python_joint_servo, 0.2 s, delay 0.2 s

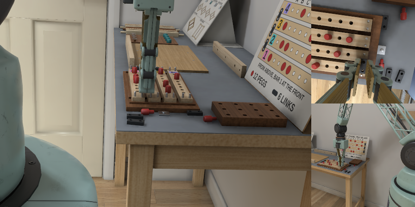R joints 21 39 118 0 24 69, 657 -240 62, 0 0 -100, -100 1 0, 13. Torso joints 105. Camera -285 -147 327, 94 -12 -32, -10 -99 6
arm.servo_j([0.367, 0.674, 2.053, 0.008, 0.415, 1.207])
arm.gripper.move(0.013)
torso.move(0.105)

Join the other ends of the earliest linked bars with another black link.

arm.servo_j([0.367, 0.688, 2.056, 0.006, 0.395, 1.208])
arm.gripper.move(0.000)
